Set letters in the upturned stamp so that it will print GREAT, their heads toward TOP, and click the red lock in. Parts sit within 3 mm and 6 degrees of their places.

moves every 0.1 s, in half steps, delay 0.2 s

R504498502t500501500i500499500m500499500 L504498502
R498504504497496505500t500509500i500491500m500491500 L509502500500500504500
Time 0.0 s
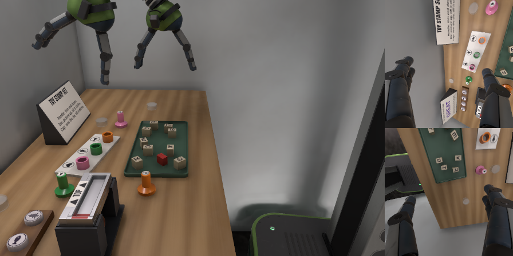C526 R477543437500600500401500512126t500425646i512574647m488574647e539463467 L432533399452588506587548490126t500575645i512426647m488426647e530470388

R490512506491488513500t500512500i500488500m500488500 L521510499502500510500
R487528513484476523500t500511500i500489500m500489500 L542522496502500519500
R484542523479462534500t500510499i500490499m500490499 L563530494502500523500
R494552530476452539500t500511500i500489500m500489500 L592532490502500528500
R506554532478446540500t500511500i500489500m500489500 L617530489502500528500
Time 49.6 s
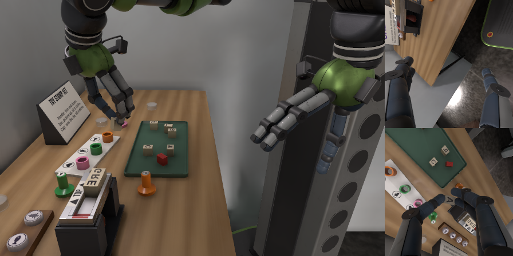C526 R458554374534594494572469438013t500484645i512512645m488517647e505493437 L534551338453586480579551534126t500575645i512426647m488426647e621466377

R497498413487598477500
R498500422492598477500
R498500429495598475500
R501500437498596472500
R501498441503596472500
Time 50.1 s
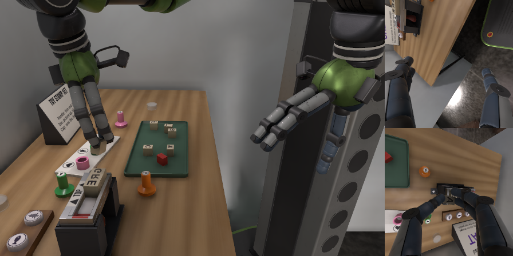C526 R458554353531586459507455411013t500484645i512512645m488517647e497490427 L534551338453586480579551534126t500575645i512426647m488426647e621466377

R503500447506596469500
R503500450509596470500
R503500455512592471500
R504502456513584472500
R505504465512570475500
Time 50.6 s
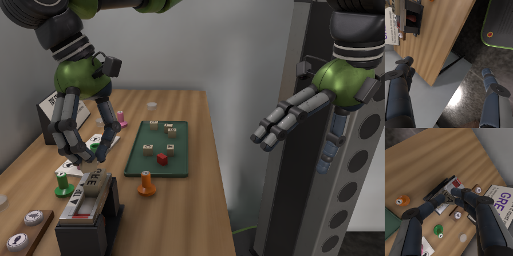C526 R457554340513583446438464430013t500484645i512512645m488517647e494488424 L534551338453586480579551534126t500575645i512426647m488426647e621466377

R504504473510556479500
R502504482507540486500i500499500m500491497
R501504487504528492500
R503506493502516496500
R503506498501508497500
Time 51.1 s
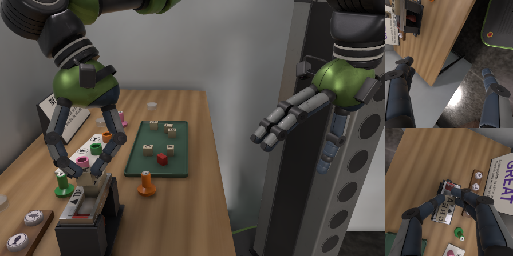C526 R458555333502586449408481464013t500484645i512512645m488517647e493487421 L534551338453586480579551534126t500575645i512426647m488426647e621466377

hold
R500502500
hold
hold
hold
hold
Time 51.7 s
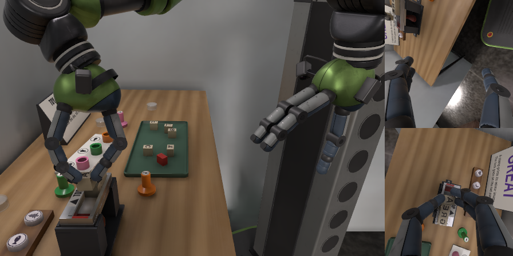C526 R458557332501586450406483469013t500484645i512511645m488517647e493487421 L534551338453586480579551534126t500575645i512426647m488426647e621466377

hold
R502498503
hold
R502498503
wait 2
R501510502
R502520503
R502524503
R502524503
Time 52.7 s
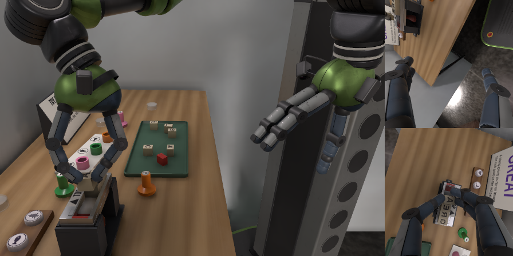C526 R458557332501586450406483469013t500484645i512511645m488517647e493487421 L534551338453586480579551534126t500575645i512426647m488426647e621466377

R501518504
R502516506
R500512507
R502512506
R502510506
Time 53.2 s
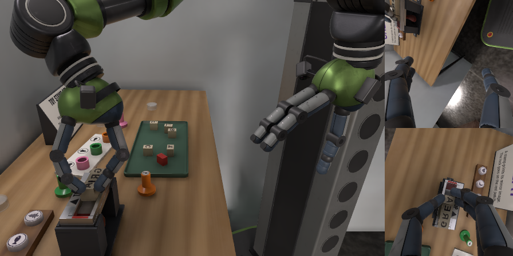C526 R458562333501586450406483469013t500484645i512511645m488517647e492487421 L534551338453586480579551534126t500575645i512426647m488426647e621466377

R502508503
R502504503
R502502503
hold
hold
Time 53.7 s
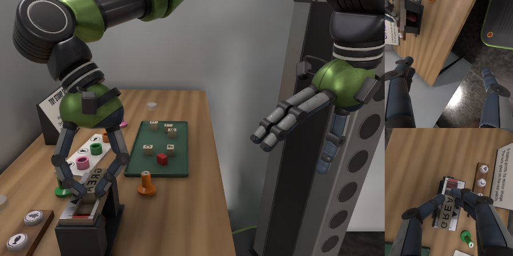C526 R458564333500586450406483469013t500484645i512511645m488517647e492487421 L534551338453586480579551534126t500575645i512426647m488426647e621466377

Rt500502500m500495499
Rt500499500m500499500
Rt500498500i500502500m500502500
Rt500497500i500503500m500503500
Rt500496500i500505500m500504500
Rt500492500i500510501m500507500
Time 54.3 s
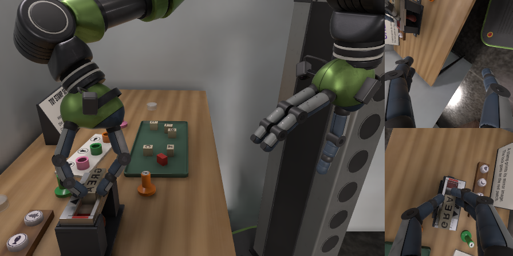C526 R458564333501586450406483469016t500483645i512512645m488519647e492487421 L534551338453586480579551534126t500575645i512426647m488426647e621466377

Ri500510501m500505499
Ri500508501
Ri500505500
Ri500503500
R501492502
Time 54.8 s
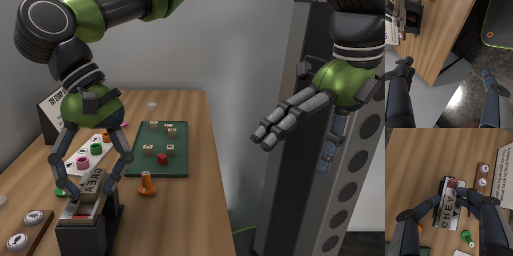C526 R458564333501586450406483469032t500475645i512523646m488525647e492487421 L534551338453586480579551534126t500575645i512426647m488426647e621466377

R501478502
R501464504499494503500
R499456510497486507500
R501460519493470512500
R501468526491456518500
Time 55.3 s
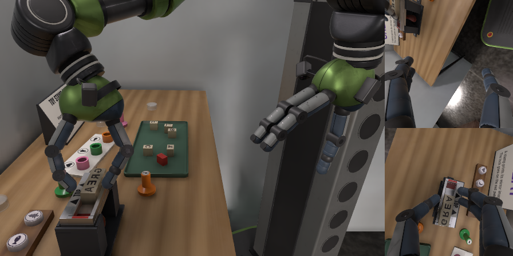C526 R458560334501586450407482468034t500474645i512525646m488525646e493488421 L534551338453586480579551534126t500575645i512426647m488426647e621466377

R503478534490438524500m500499500
R505484540487426531500t500504499i500497499m500497499
R507490546487416535500t500500501i500500501m500499500
R510494551490410538500t500503500i500498500m500498500
R511498553492408539500t500501501i500498501
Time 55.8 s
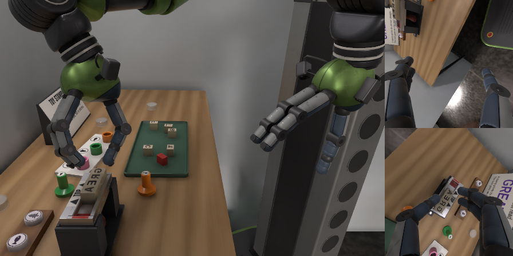C526 R459554340508583445432464436031t500476645i512524646m488524646e495489425 L534551338453586480579551534126t500575645i512426647m488426647e621466377

R513498556495408539500t500503500i500498500
R515498562497408538500t500501500
R517498568500408539500t500499500
R517498575502408539500t500499500
R519498581504408538500
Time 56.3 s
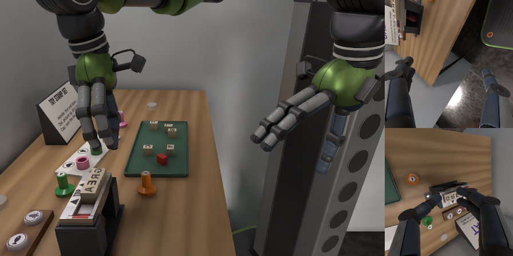C526 R461554352521584451499450414028t500478645i512522647m488523646e501492431 L534551338453586480579551534126t500575645i512426647m488426647e621466377

R522498591507406536500
R526498600510406537500
R529498611512406535500
R533500620515408533500
R533502632518408531500
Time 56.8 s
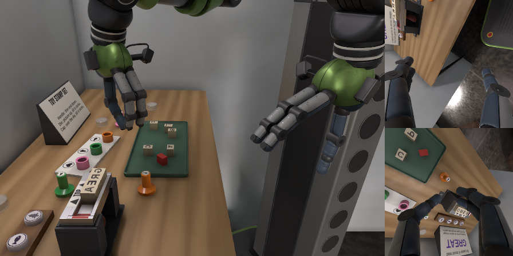C526 R466554371524593471568463436029t500477645i512522647m488523646e512495445 L534551338453586480579551534126t500575645i512426647m488426647e621466377

R534508641522412529500
R535516645523416528500
R535526645524424522500
R532540637524432518500
R530556627523442513500
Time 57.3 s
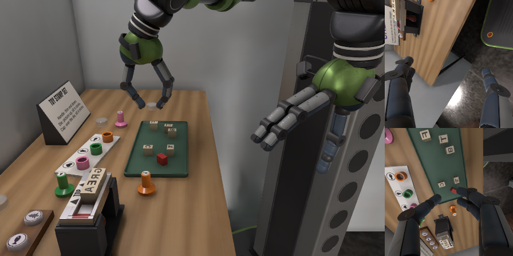C526 R473555401512599499599488491029t500477645i512522647m488523646e528492470 L534551338453586480579551534126t500575645i512426647m488426647e621466377

R526568603520456508500
R520574573515470504500
R513566544508484502500
R507552522504492502500
R504536509
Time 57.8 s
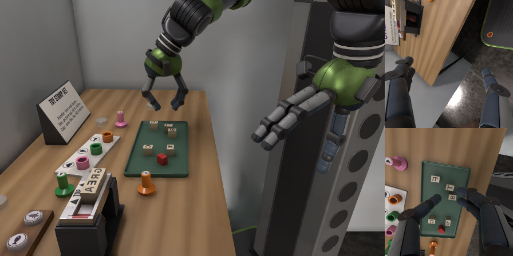C526 R479568425502599517596494526029t500477645i512522647m488523646e541484487 L535551338453586480579551533126t500575645i512426647m488426647e621466377

R501524502
hold
R499506498
hold
hold
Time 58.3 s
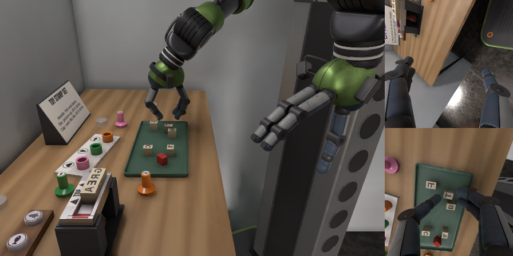C526 R480575427501598518596494528029t500477645i512522647m488523646e541484487 L534551338453586480579551533126t500575645i512426647m488426647e621466377

hold
hold
hold
R499500498
R498500497
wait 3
R498512501502498499500
R498522504
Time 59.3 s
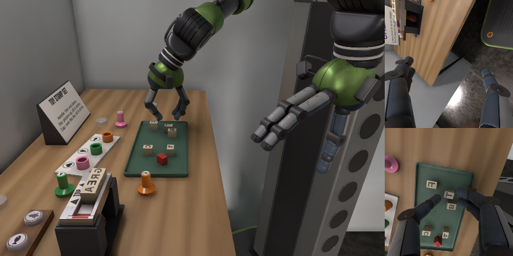C526 R479575427501598517596494528029t500477645i512522647m488523646e541484486 L534551338453586480579551534126t500575645i512426647m488426647e621466377

R498530504
R498528501
R500524500
R500516500
R500510500
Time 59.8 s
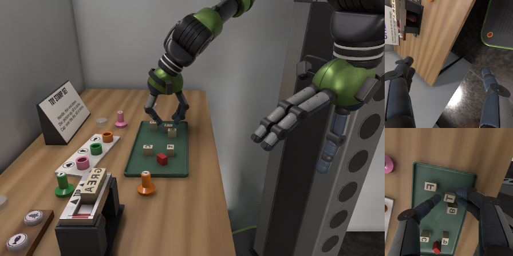C526 R479579427501598518595494529029t500477645i512522647m488523646e540485485 L534551338453586480579551534126t500575645i512426647m488426647e621466377

hold
hold
Rt500504500i500496500m500497500
Rt500505500i500495500m500496500
Rt500505500i500495500
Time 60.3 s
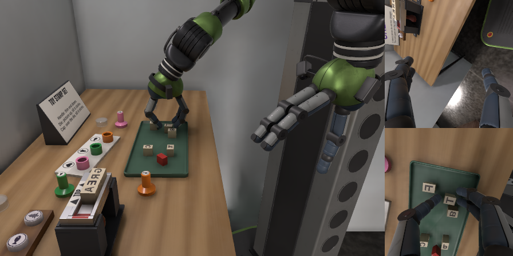C526 R479582427501598518595494529029t500477645i512522647m488523646e540486484 L534551338453586480579551534126t500575645i512426647m488426647e621466377

Rt500504500i500495500m500496500
Rt500503500m500496500
Rt500501500i500499500m500500501
Rt500504498i500498499m500498499
Rt500506497i500496498m500496498
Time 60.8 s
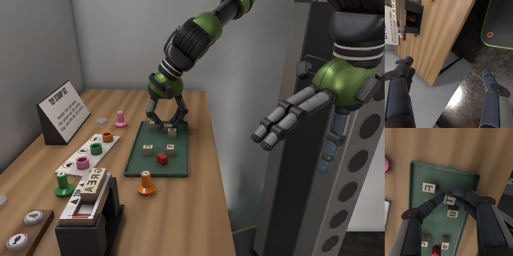C526 R479582427501598518595494529017t500483646i512516647m488518647e540486484 L534551338453586480579551534126t500575645i512426647m488426647e621466377

R500498500t500506498
R499486498m500494498
R496472498
R490462492t500503499
R483460485m500493498
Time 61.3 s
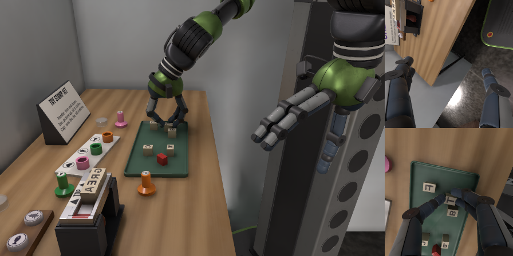C526 R479581427501598518595494529013t500485644i512512645m488519646e540486484 L534551338453586480579551534126t500575645i512426647m488426647e621466377

R467470472
R455486462
R450500459
R458512463
R471524474
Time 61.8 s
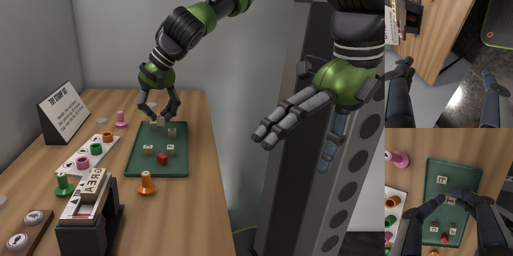C526 R473574422501598518596494529013t500485645i512512645m488519646e540487481 L535551338453586480579551533126t500575645i512426647m488426647e621466377

R483534485
R492532496
R500526500
R500516500
R500512500
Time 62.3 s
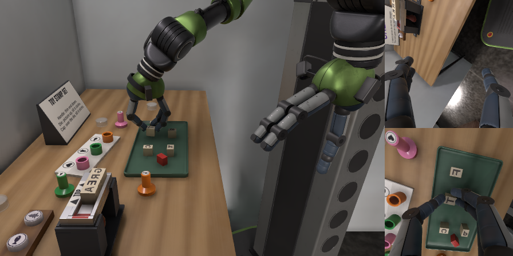C526 R468580418501598518595493529013t500485645i512512645m488518646e535490474 L534551338453586480579551534126t500575645i512426647m488426647e621466377

hold
R500502500
hold
hold
Rt500502500m500497499
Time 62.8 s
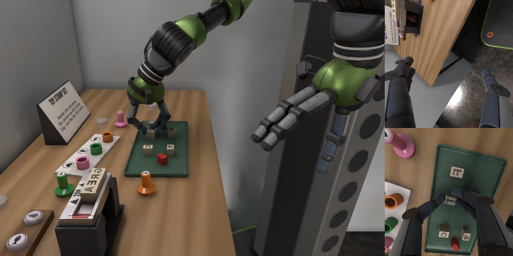C526 R468582418501598518596494529013t500485645i512512645m488518646e535490473 L534551338453586480579551534126t500575645i512426647m488426647e621466377

Rt500501500m500499500
Rt500498500i500502500m500502500
Rt500497500i500503500m500503500
Rt500496500i500505500m500504500
Rt500492500i500509501m500507500
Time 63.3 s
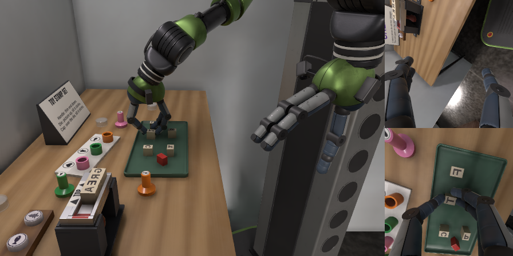C526 R468582418501598518595494529015t500484645i512512645m488520647e535490473 L534551338453586480579551534126t500575645i512426647m488426647e621466377

Rt500493500i500509501m500504500
Rt500494500i500508501m500502500
Ri500505501
hold
R500492500
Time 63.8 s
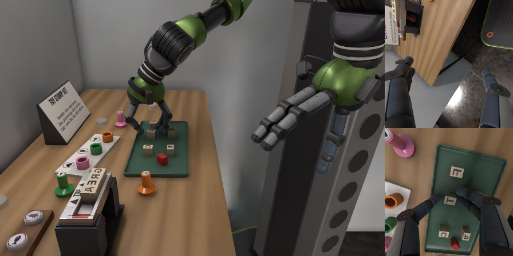C526 R468582418501598518595494529032t500475645i512523646m488525647e535490473 L534551338453586480579551534126t500575645i512426647m488426647e621466377

R500478500
R500466500497504499500
R499462498493512497500
R499468498488526496500t500501500i500499500m500499500
R499478498483540497500t500504499i500497499m500496499
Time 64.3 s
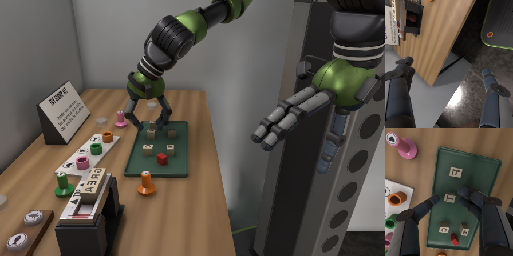C526 R468578418501598517596494528033t500474645i512524646m488525647e535490474 L534551338453586480579551534126t500575645i512426647m488426647e621466377

R498488497474556498500t500501500i500499500m500499500
R499496496468568500500t500503499i500497499m500497499
R499498496468570502500t500500501i500500501m500500501
R499500496472562505500t500503500i500498500m500497500
R499500498479548505500t500498501i500502501m500501501
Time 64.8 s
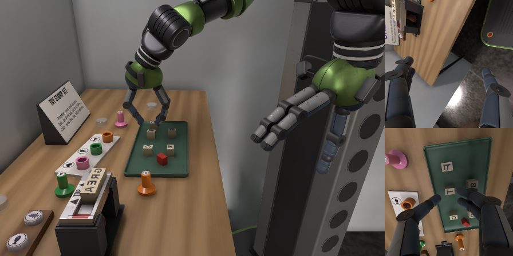C526 R468574417506600498600494492029t500477644i512522646m488523646e539489474 L534551338453586480579551534126t500575645i512426647m488426647e621466377

R499500498485534503500t500499500i500500501m500500501
R499500498492522503500i500501500m500501500
R501500497495512503500
R502500499498506501500
hold
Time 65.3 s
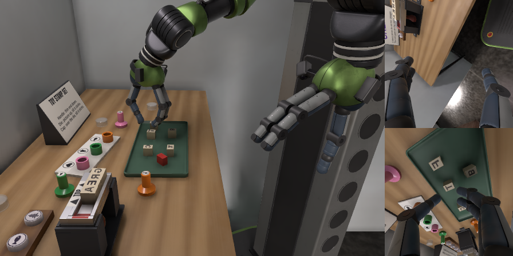C526 R468574416500599484593494464029t500476645i512523647m488523647e541488476 L534551338453586480579551534126t500575645i512426647m488426647e621466377

R500500500500502500500
hold
hold
hold
R500512500
R501526502498498501500
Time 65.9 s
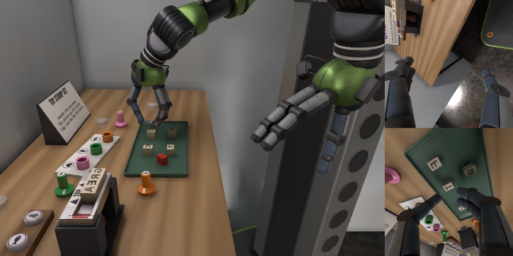C526 R468574416499599483592494461030t500476645i512523646m488523647e541488476 L534551338453586480579551534126t500575645i512426647m488426647e621466377

R501534502
R501532502
R500526500
R500520500t500503500i500497500m500496500
Rt500504500i500496500m500495500
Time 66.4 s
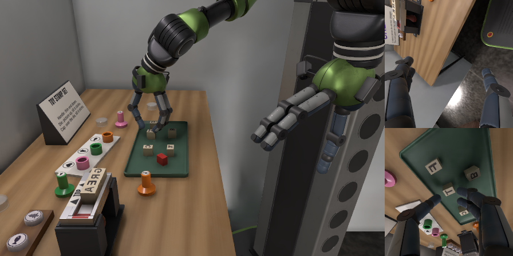C526 R468579416499598483592494462030t500476645i512523646m488523647e540489475 L534551338453586480579551534126t500575645i512426647m488426647e621466377

hold
Rt500504500i500496500m500495500
Rt500504500i500496500m500496500
Rt500500501i500500501m500499500
Rt500503499i500497499m500497499
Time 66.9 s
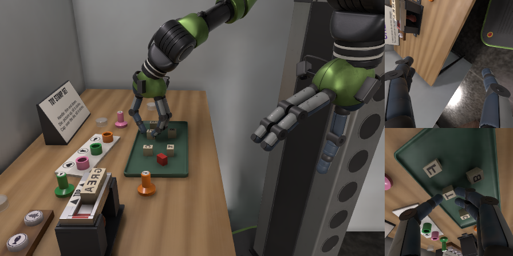C526 R468582416499598483592494462021t500480645i512519646m488518647e539489475 L534551338453586480579551534126t500575645i512426647m488426647e621466377

Rt500506498i500495499m500496499
R500498500i500494498m500495498
R500486500m500496499
R501468497i500494498
R500442493
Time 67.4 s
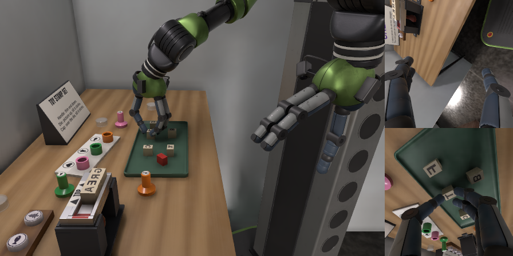C526 R468582416499598483592494462014t500484645i512518647m488513646e539489475 L534551338453586480579551534126t500575645i512426647m488426647e621466377

R498418487
R495400472i500493498
R494396451
R491410422
R486430396499498498500
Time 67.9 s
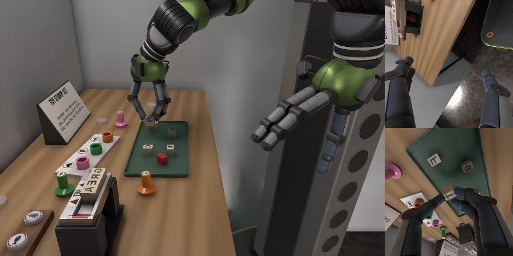C526 R468568414499598483592495462013t500484645i512518647m488511645e541488478 L534551338453586480579551533126t500575645i512426647m488426647e621466377

R483456374
R480476359501496497500
R482490351
R481496349500496500500
R482498351
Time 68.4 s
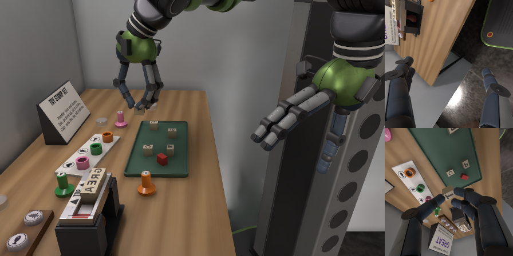C526 R465554392499598482593494463013t500484645i512517647m488511645e527493468 L534551338453586480579551533126t500575645i512426647m488426647e621466377

R482498351
R482498351500498500500
R483500353
R483500360500496500500
R483500371
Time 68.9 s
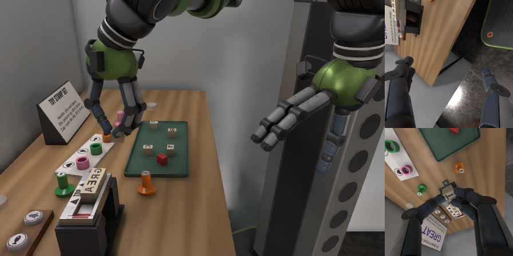C526 R461554359500599483593494465013t500484645i512517647m488511645e512495441 L534551338453586480579551534126t500575645i512426647m488426647e621466377

R486502394
R489504418
R494506444
R497508466
R498508482
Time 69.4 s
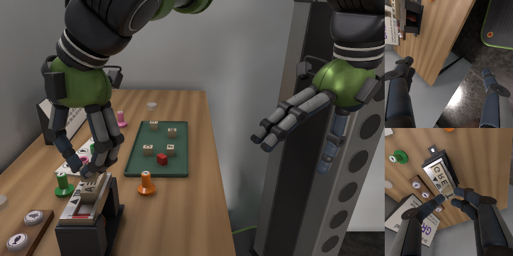C526 R457555332500599484594494466013t500484645i512517647m488511645e503488416 L534551338453586480579551534126t500575645i512426647m488426647e621466377

R498508494
hold
hold
hold
hold
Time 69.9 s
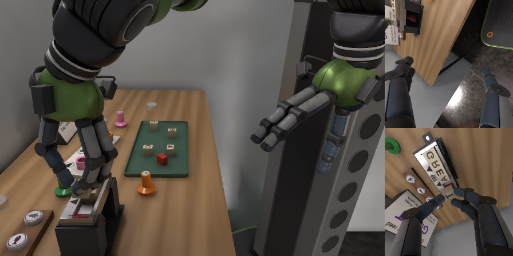C526 R457557327500599483594494467013t500484645i512517647m488511645e502485410 L534551338453586480579551534126t500575645i512426647m488426647e621466377

hold
R502498503
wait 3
R501502504498504494500
R499508506497508492500
R499518506497508492500
R501526504
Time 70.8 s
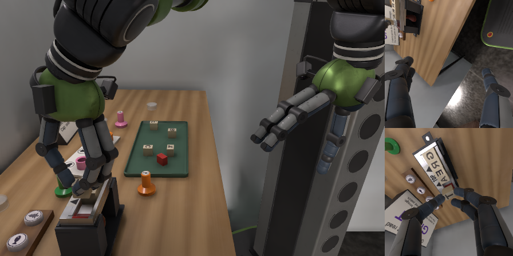C526 R457557327501599483594494466013t500484645i512517647m488511645e502485411 L534551338453586480579551534126t500575645i512426647m488426647e621466377

R501526504
R501520504
R500514507
R500512507
R500512507
